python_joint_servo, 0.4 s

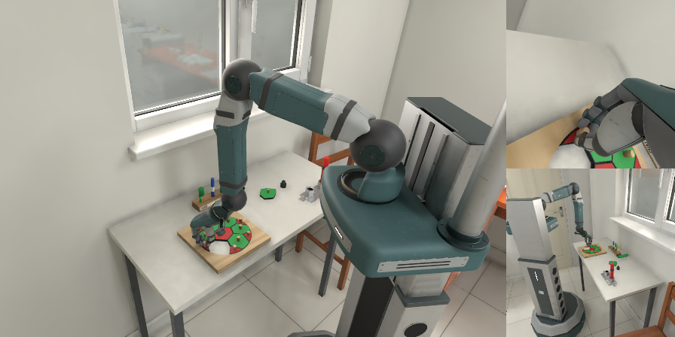R joints 34 69 114 -38 -7, 441 -247 39, -7 -4 -100, 88 -48 -4, 6, tips 15 36 125, 24 56 126, 6 56 126. Torso joints 791. Base. Camera 418 620 859, -13 -84 -52, -99 12 4
arm.servo_j([0.598, 1.211, 1.982, -0.659, -0.122])
arm.gripper.move(0.006)
arm.move_thumb(0.015, 0.036, 0.125)
arm.move_index(0.024, 0.056, 0.126)
arm.move_middle(0.006, 0.056, 0.126)
torso.move(0.791)
base.move(0.000, 0.000, 0.000)

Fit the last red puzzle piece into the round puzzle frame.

arm.servo_j([0.601, 1.195, 1.995, -0.656, -0.125])
arm.gripper.move(0.029)
arm.move_thumb(0.015, 0.024, 0.124)
arm.move_index(0.024, 0.067, 0.125)
arm.move_middle(0.006, 0.069, 0.125)
